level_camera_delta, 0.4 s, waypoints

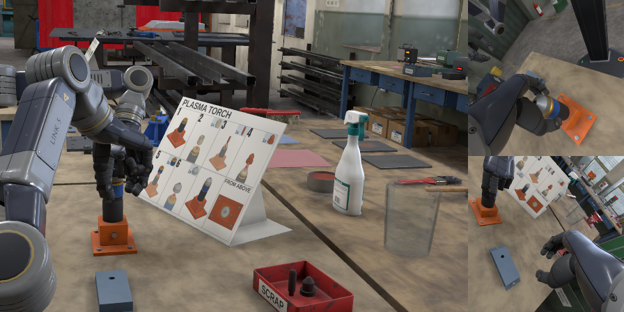R -172 308 959, 3 100 4, 65 -5 76, 31, tips 15 24 124, 23 69 125, 6 70 126, -10 40 66, -21 39 60. L -244 397 1252, 0 100 -1, 18 0 98, 53, tips 23 -13 124, 22 -82 126, 4 -79 125, -10 -41 58, -22 -41 52. Base. Camera 527, 1 25 97, 100 -4 0

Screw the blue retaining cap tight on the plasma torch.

R500500500500500500501t500500500m500500500r500500500l500500499 L501493500500496500508t492504500i501498500m502494500r500501506l501502507 B500500500
